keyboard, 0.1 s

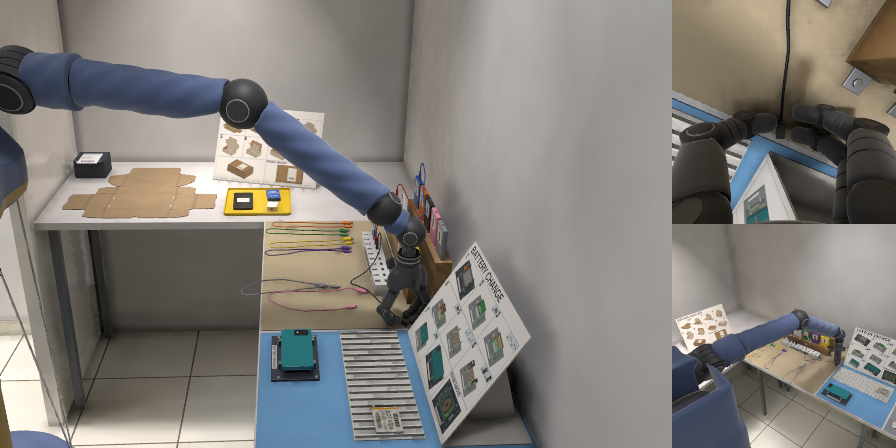R 205 1010 1594, -1 100 1, 88 0 48, 16, tips 0 -20 158, 15 19 160, -15 18 159. Base. Camera 1012, 1 42 91, 100 -3 0

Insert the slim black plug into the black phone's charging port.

> x6 thumb 0 2 -1 index 0 -2 -1 middle 0 -2 -1
